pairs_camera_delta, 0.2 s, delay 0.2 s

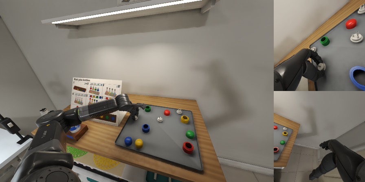R 380 10 135, 7 87 49, 63 -42 65, 96, tips 15 -12 123, 21 106 124, 4 106 125, -13 107 122, -28 104 102. L -13 177 680, 7 87 49, -27 49 -83, 23, tips 15 -27 124, 24 -64 125, 6 -66 126, -10 -41 62, -21 -40 56. Base. Camera 510, -7 -87 -49

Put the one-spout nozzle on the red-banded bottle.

R: position x=+0 y=+0 z=+0 thumb thumb_x=+0 thumb_y=+0 thumb_z=+0 | L: position x=-1 y=-9 z=-5 rotation rx=-0.1 ry=+0.0 rz=+0.0 grip=-16 thumb thumb_x=+1 thumb_y=-14 thumb_z=-3 index index_x=-1 index_y=+5 index_z=-1 middle middle_x=-1 middle_y=+9 middle_z=-3 ring ring_x=+0 ring_y=-1 ring_z=-2 little little_x=+0 little_y=+0 little_z=-3 | base forward=+0 left=+0 turn_left=+0.0
